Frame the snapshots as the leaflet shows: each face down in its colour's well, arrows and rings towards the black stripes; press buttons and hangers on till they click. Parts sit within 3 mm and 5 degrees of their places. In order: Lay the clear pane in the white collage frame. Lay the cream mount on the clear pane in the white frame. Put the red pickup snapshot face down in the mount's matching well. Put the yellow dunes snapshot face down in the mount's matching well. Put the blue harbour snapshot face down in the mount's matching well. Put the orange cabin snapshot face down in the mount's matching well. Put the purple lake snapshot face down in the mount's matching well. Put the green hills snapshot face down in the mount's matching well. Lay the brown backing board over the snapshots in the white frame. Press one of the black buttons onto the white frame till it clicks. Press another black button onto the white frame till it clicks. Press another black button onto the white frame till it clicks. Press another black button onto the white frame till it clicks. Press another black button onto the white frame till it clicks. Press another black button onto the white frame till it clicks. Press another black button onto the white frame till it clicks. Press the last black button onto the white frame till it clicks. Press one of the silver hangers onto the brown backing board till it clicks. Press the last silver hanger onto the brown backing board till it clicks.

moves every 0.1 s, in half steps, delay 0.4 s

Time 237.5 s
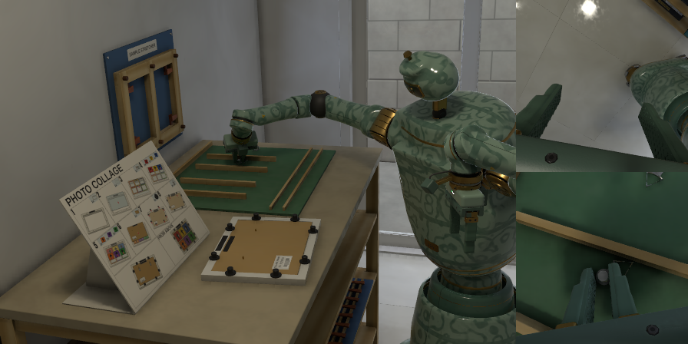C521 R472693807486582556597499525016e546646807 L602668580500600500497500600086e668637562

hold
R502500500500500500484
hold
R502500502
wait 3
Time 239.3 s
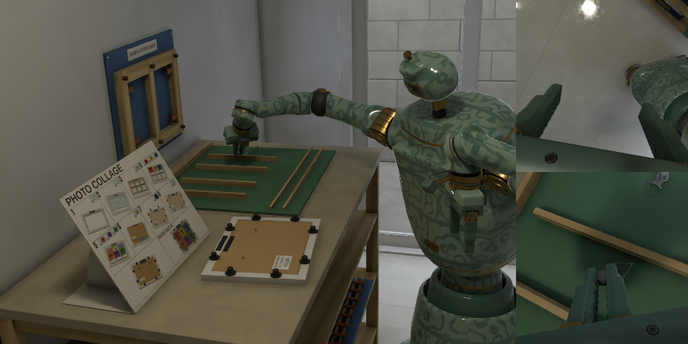C521 R473682801480582554594500534010e547644807 L602668580500600500497500600086e668637562

R501494364498448500500
R504496362498446500500
R504496360498446500500e469470460
R504496360498446500500
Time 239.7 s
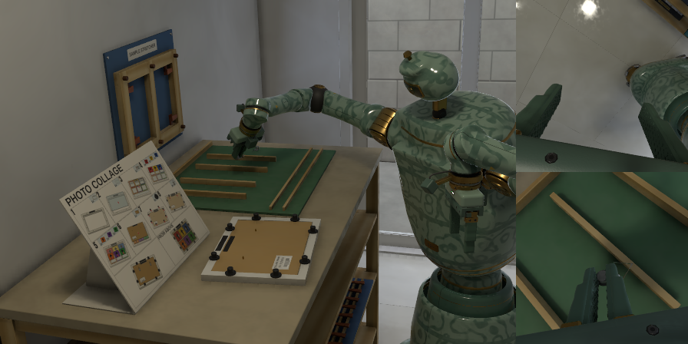C521 R473678774462582544575500566010e543640804 L602668580500600500497500600086e668637562

R506496359498446500500
R506500359498446500500
R506498361498446500500
R508498359498446500500
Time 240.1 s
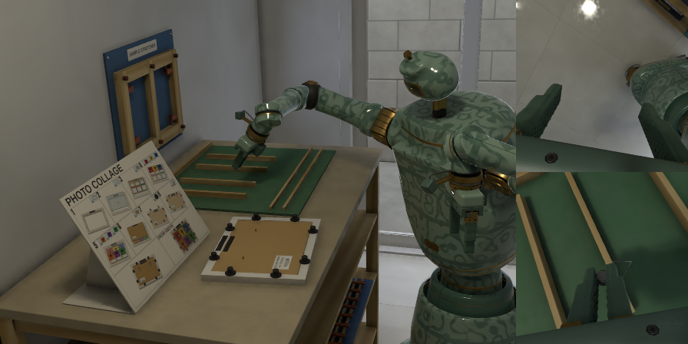C521 R474677745449581527545499589010e537634796 L602668580500600500497500600086e668637562

R508498359496446499500
R508500359496446497500
R508500359498446500500e473496428
R510500359498446500500
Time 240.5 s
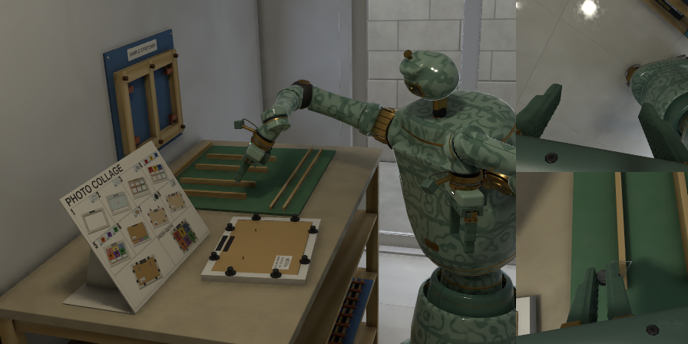C521 R475676715442582505508499600010e529630783 L602668580500600500497500600086e669637562

R512500360498446500500
R512500360498446500500
R512502360498446502500
R514504362496446501500
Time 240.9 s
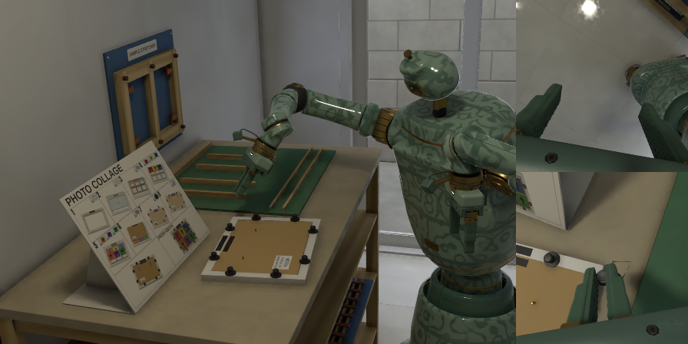C521 R477676686446582483469499595010e522629768 L602668580500600500497500600086e669637562

R514506362498446500500
R513512368498450500500
R513520376498452500500
R511530410498464502500
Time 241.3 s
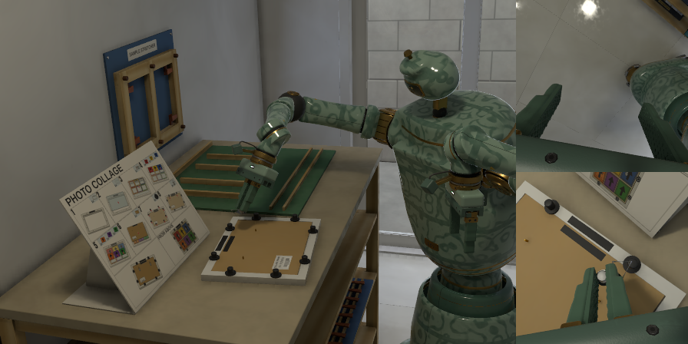C521 R480677656457582464435499576010e518631750 L602668580500600500497500600086e669637563

R504538456498482502500
R501530486
R500514498
R502504500
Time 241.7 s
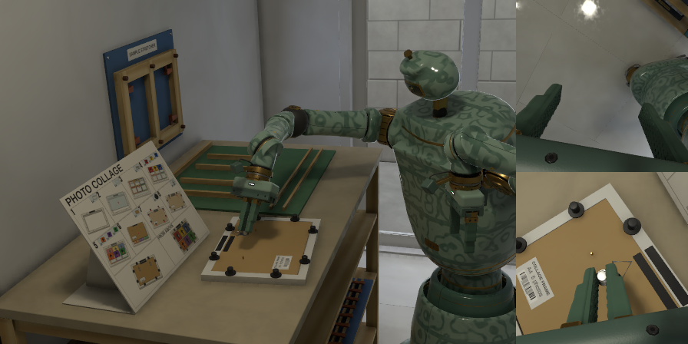C521 R483680629473583451412500548010e519637728 L602668579500600500497500600086e669637562

hold
hold
R492504486500506500500
R485510473500512498500
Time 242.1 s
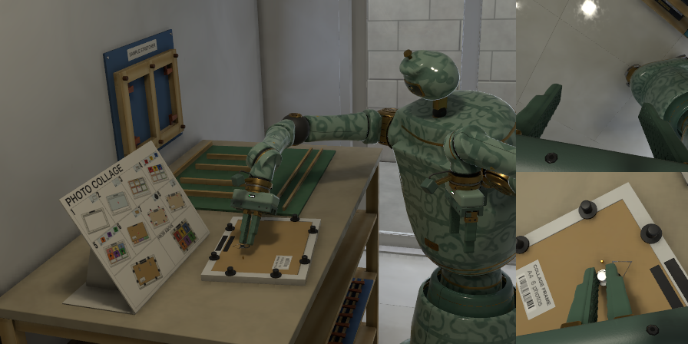C521 R483685626475582449410500544010e520642723 L602668580500600500497500600086e669637562

R487516473500510500500
R492516486500506500500
R496516497
R500514500
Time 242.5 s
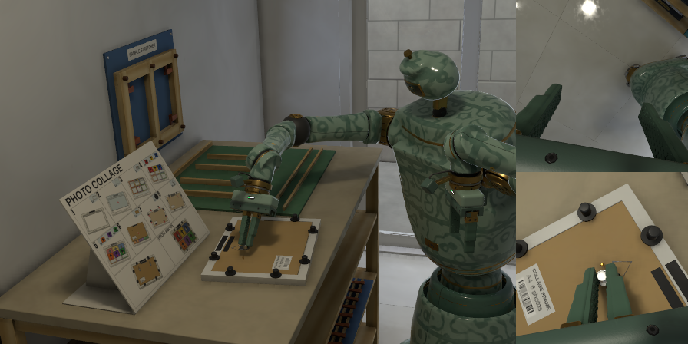C521 R482686624474582450411500546010e520642722 L602668580500600500497500600086e669637563

hold
hold
R500508500500500500500
R500514500
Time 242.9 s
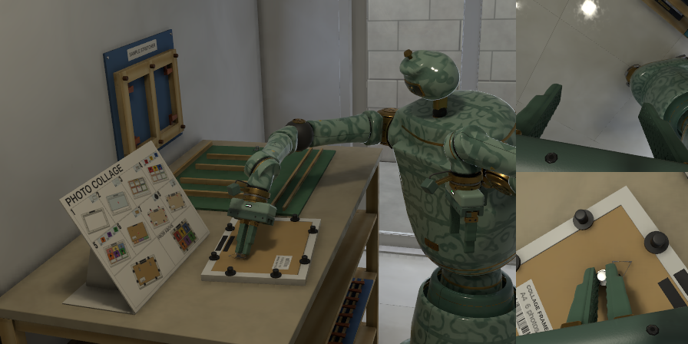C521 R481689621472583451413501550010e522644716 L602668580500600500497500600086e669637562

R502518500
R502524500
R502530500
R500534500
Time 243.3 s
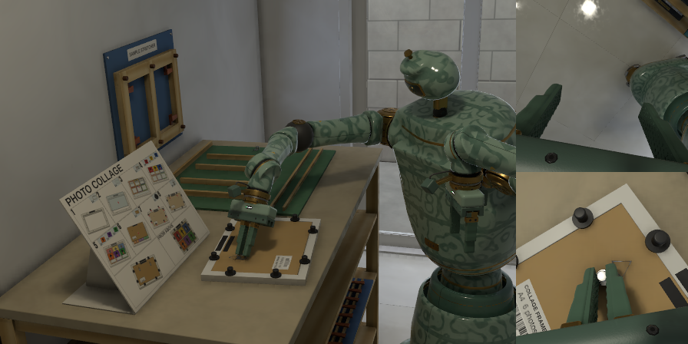C521 R481690621472582450413500550010e522645716 L602668580500600500497500600086e669637563

R500534500
hold
hold
hold
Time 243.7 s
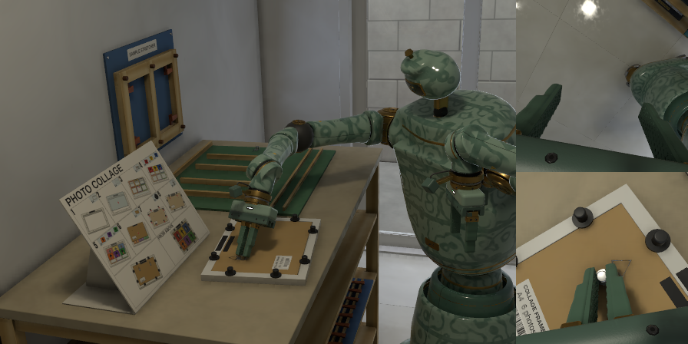C521 R481691621471581449413500550010e521645717 L603668580500600500497500600086e669637563

R500522500
R500510500
R500504500
R500498500
R500496500
hold
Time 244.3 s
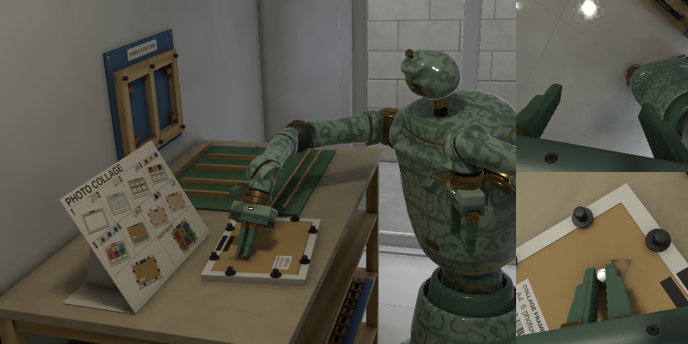C521 R481691621471581449413500550010e521646717 L603668580500600500497500600086e669637562

hold
hold
R502498500500500500510
R502498500500500500506
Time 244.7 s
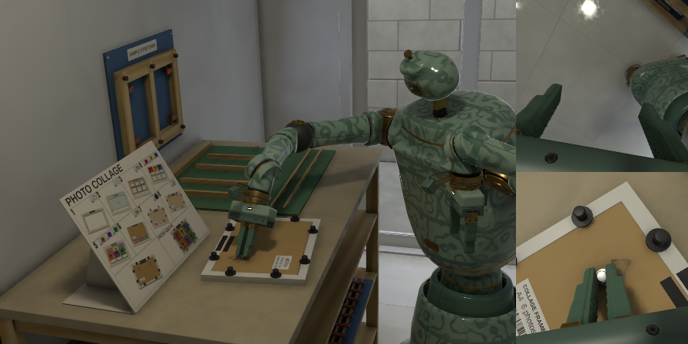C521 R481691621472582451413501550010e522645716 L602668580500600500497500600086e669637562

hold
hold
hold
hold
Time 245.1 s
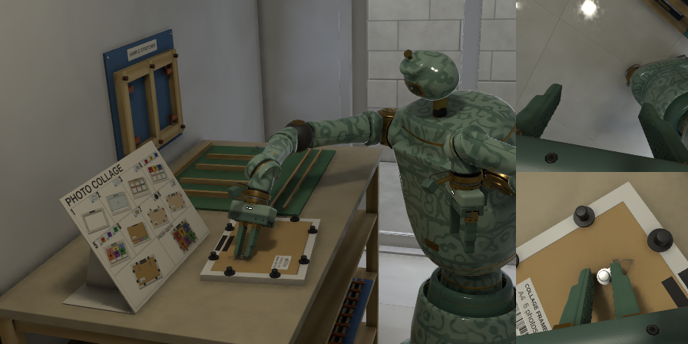C521 R481690621472582451413501550019e522645716 L602668580500600500497500600086e669637563

R500490502
R500472502
R501452518
R504440552500504500500
R505448591502508498500
R506468617505508497500
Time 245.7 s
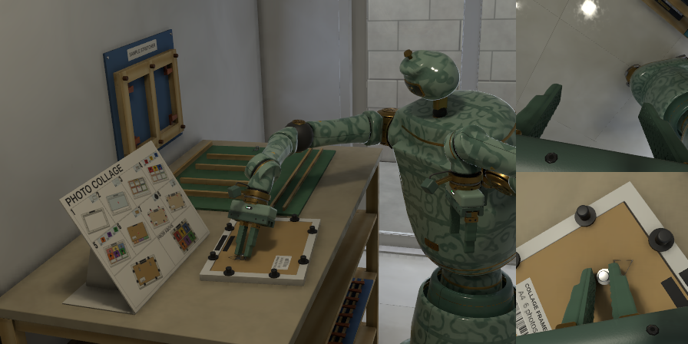C521 R481690621472583451413501550016e522644716 L602668580500600500497500600086e669637563

R506484631505508497500
R506490638505510497500
R508492638505510497500
R509494636505510497500
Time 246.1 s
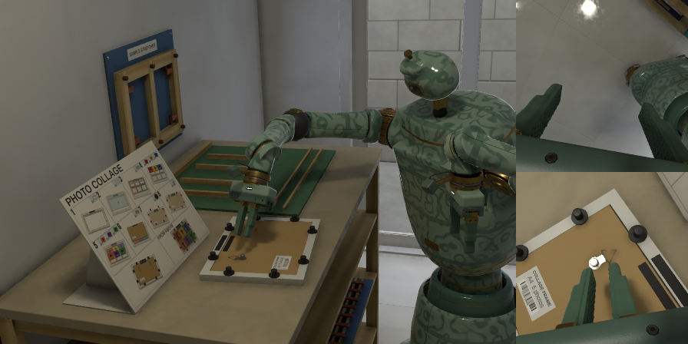C521 R481679631471583452415500552016e519637727 L602668580500600500497500600086e669637563

R506496638505510495500
R506496638505510495500
R508496638505510495500
R508496638505510497500
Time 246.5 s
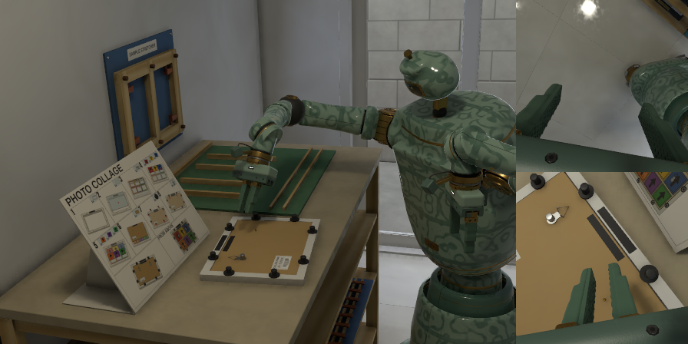C521 R482676659469584456418500558016e518634753 L602668580500600500497500600086e669637562

R508498638505510497500
R506498638505510495500
R507498636505510495500
R509498636505510495500
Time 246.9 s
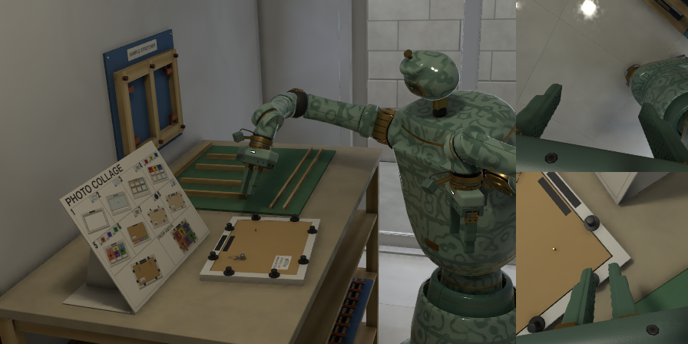C521 R483675688468586461423500564016e525636778 L602668580500600500497500600086e669637562

R508498638505510495500
R508498638505510497500
R509500636505510497500
R508500638505510495500
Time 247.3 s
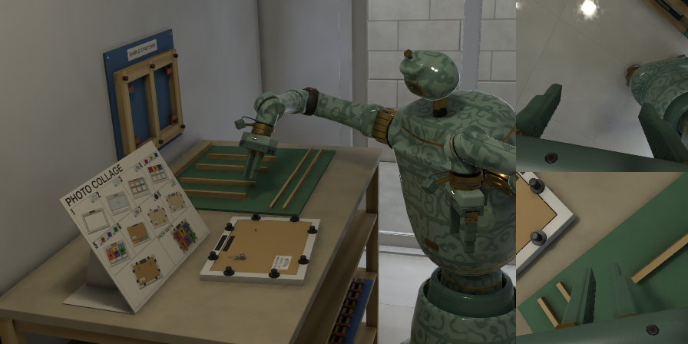C521 R485674717467588465428500569016e538641798 L602668580500600500497500600086e669637562

R508500640505510495500e559534532
R508500638505510495500e552532524
R508500638505510497500e546528517
R508500638505510497500e540520514
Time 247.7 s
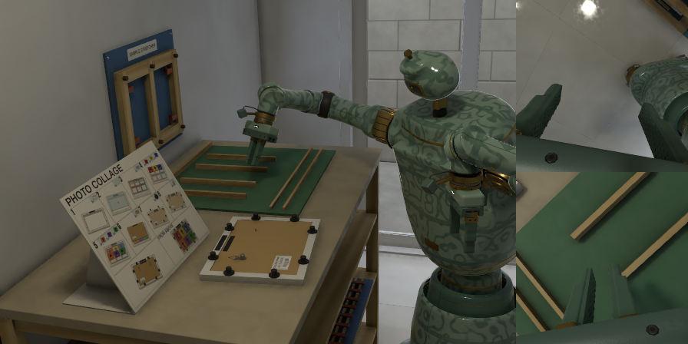C521 R486674745467589469433500574016e553648811 L602668580500600500497500600086e669637563

R508500638505510495500e532512512
R508502638505510495500e525504509
R508504638505512495500e519502508
R508502638505512495500
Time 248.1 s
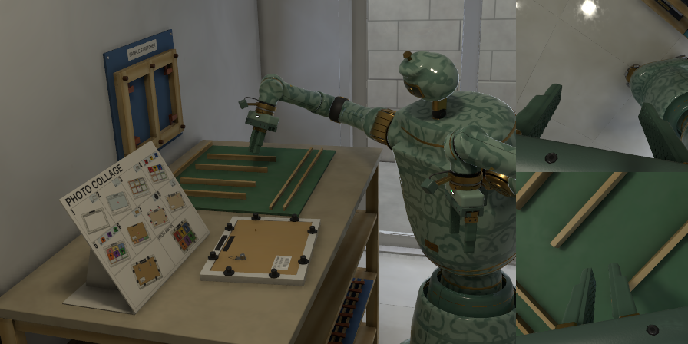C521 R487674774467591474438501579016e565655817 L602668580500600500496500600086e668637562

R510504638505510495500
R511506636505510497500
R510514632505510497500
R507526622505510497500
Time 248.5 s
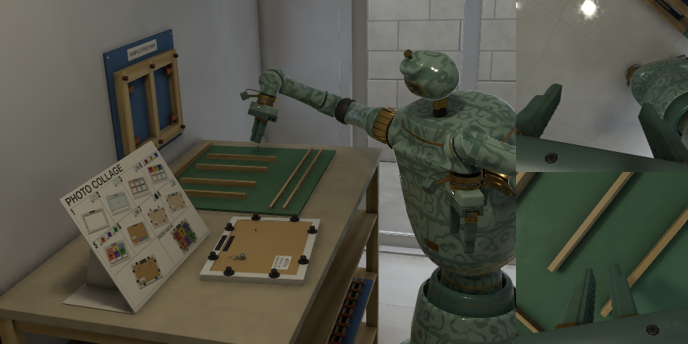C521 R488674803468592478444501583016e570657819 L602668580500600500497500600086e669637563

R505536591
R504540545502504498500e492506499
R504532513e502512502
R502516502e506510501
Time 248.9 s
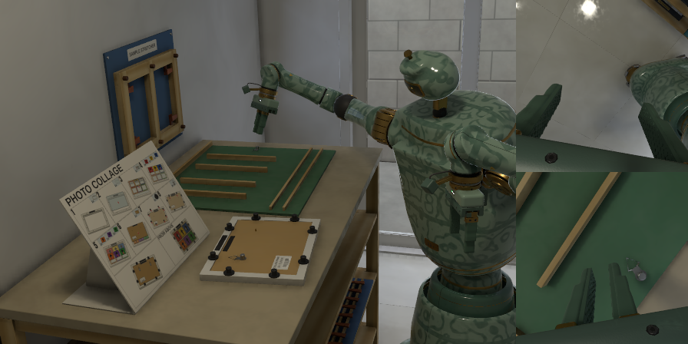C521 R490675831469593481450501587016e570653819 L602668580500600500497500600086e669637562

hold
hold
hold
R496514499
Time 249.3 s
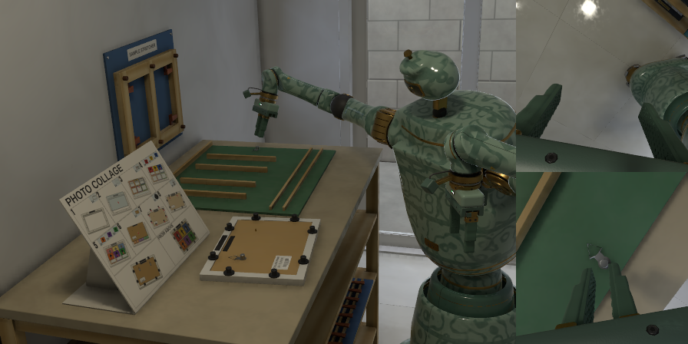C521 R490683843470594483453501588016e568653818 L602668580500600500497500600086e669637563

R491528496
R489534496
R493532497
R496526497
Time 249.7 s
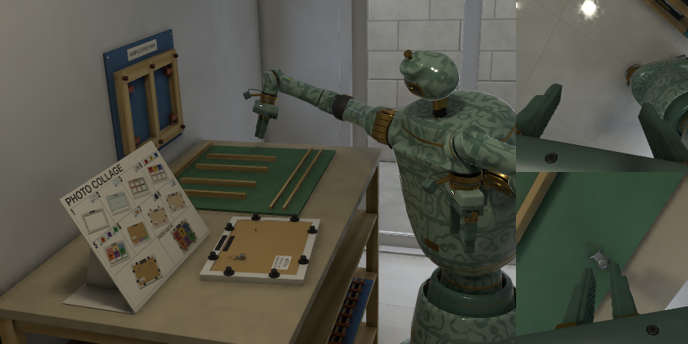C521 R490684843470594484453500588016e568653819 L602668580500600500497500600086e669637562

R500518498
R502508500
hold
hold
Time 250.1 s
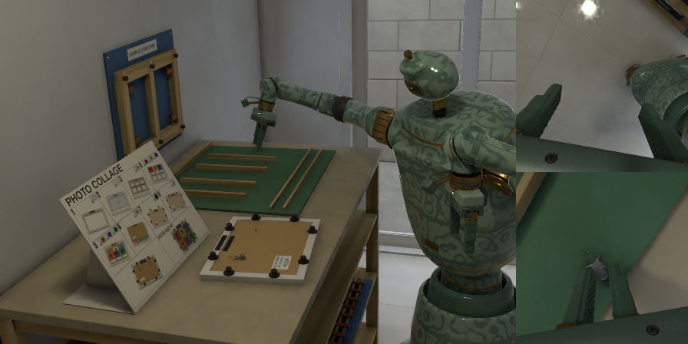C521 R488691842470594484453500588016e568654818 L602668580500600500497500600086e669637562

R500500500
R500500500500500500484
hold
hold
hold
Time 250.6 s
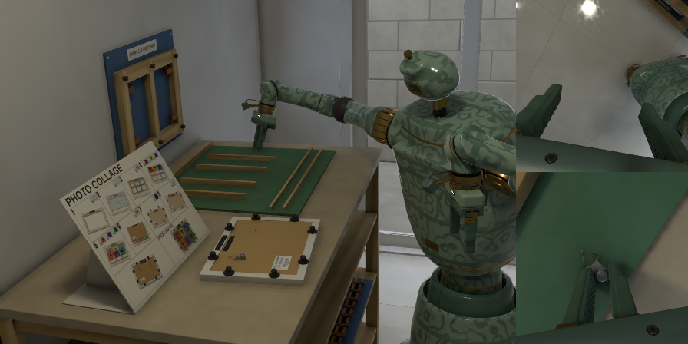C521 R488693842470594484453500588016e568655819 L602668580500600500497500600086e669637562

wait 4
R500496500
R500482500
R501464496500502500500
R502446470500506500500
R500438437500512500500e513504507
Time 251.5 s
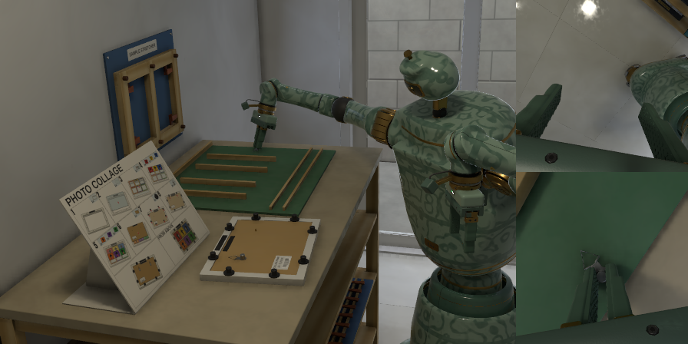C521 R488693842470594484453500588010e568655819 L602668580500600500497500600086e669637562

R499452406500518500500e523514506
R498472384500522500500e519518508
R500486372500522500500e511514504
R500490370498522500500e498508500
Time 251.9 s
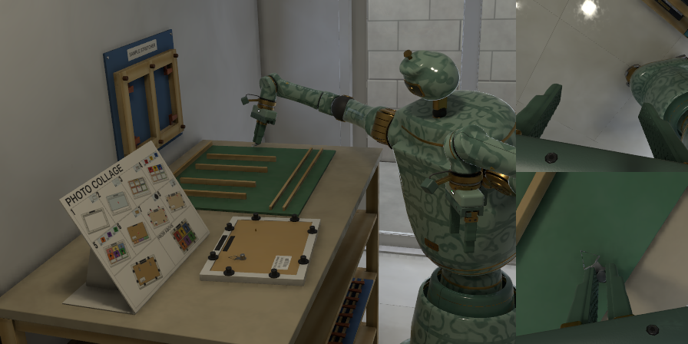C521 R488686840469594484455500589010e568654819 L602668580500600500497500600086e669637562

R500494370496524499500e487506495 Le500500500
R500494370498524500500e473498491
R500494370498524500500e464488487
R500496370498524500500e452480483
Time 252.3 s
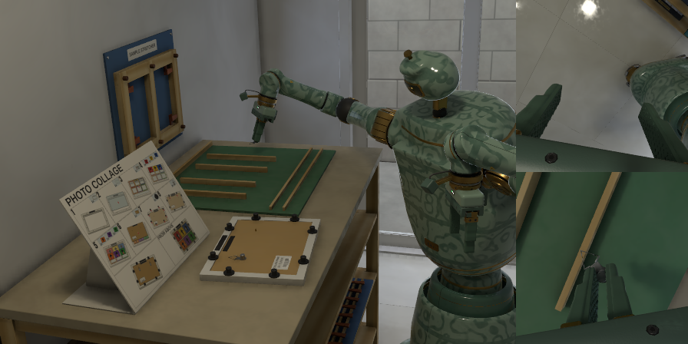C521 R488679817467594491469499595010e572657820 L602668580500600500497500600086e669637562

R500496370498522500500
R500498370498522500500
R501498368498524500500
R501496368498524500500
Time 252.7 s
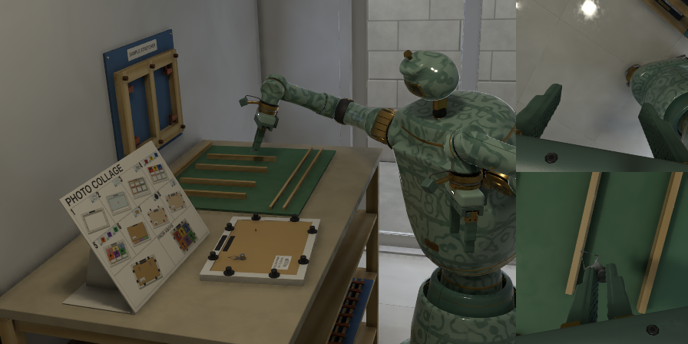C521 R489678789466594496486499599010e567656818 L602668580500600500497500600086e669637563

R503498368498522500500
R502498370498522500500e415450425
R502498372500524500500
R502498372500524500500
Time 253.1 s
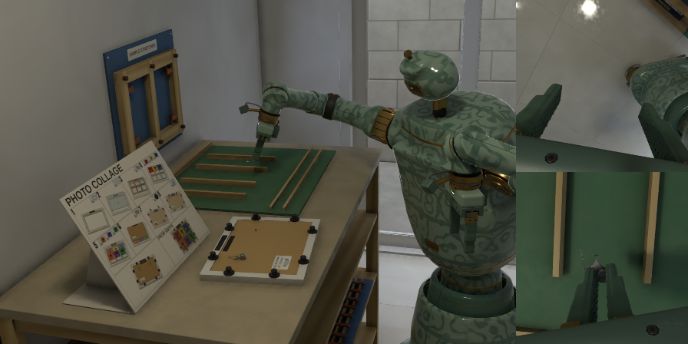C521 R489677762466594502504499600010e554649812 L602668580500600500497500600086e669637563

R502500370498524500500
R500498372498522502500
R502500372500522502500
R502500372500524500500
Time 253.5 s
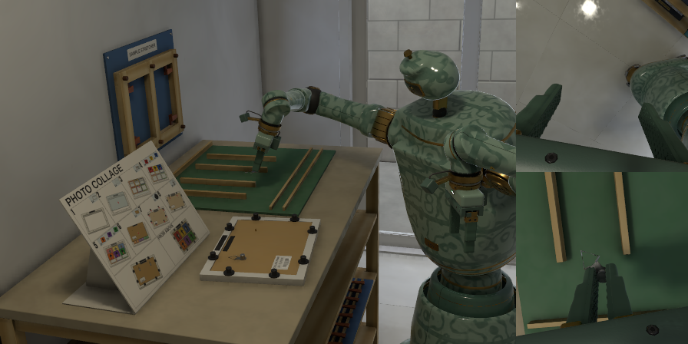C521 R489677734467594508522499598010e536638795 L602668580500600500497500600086e669637563

R502500372498524500500
R502502372498524502500
R502504372498522502500
R502508374500522502500
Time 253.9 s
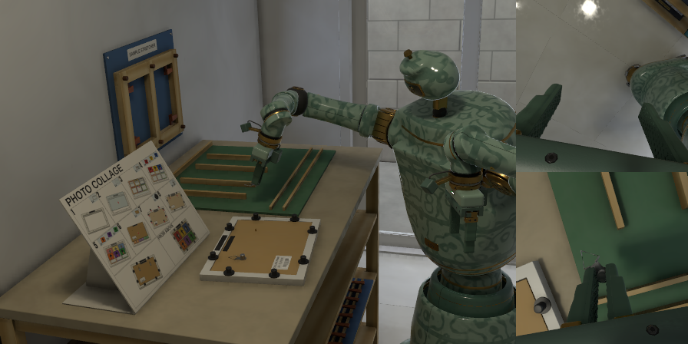C521 R490677707469594514538499592010e522633770 L602668580500600500497500600086e669637563

R502516382500522502500
R501524398500520502500
R500532437
R498534477
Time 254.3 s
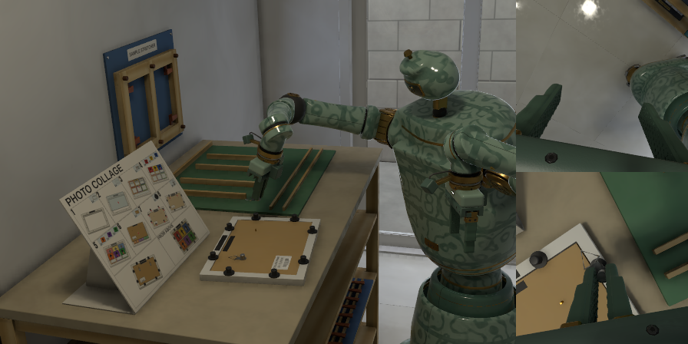C521 R491677679472594519554499584010e518631740 L602668580500600500497500600086e669637563

R496522499498500502500
hold
R500498502
hold
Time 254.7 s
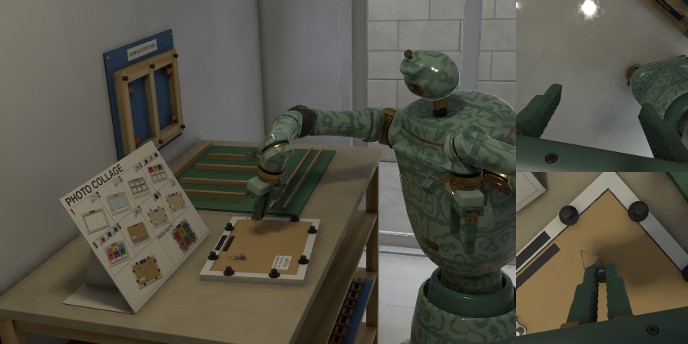C521 R491683658475594524565498576010e523635716 L602668579500600500497500600086e669637563

R499500504
R493506513498502500500
R488512520
R488514518
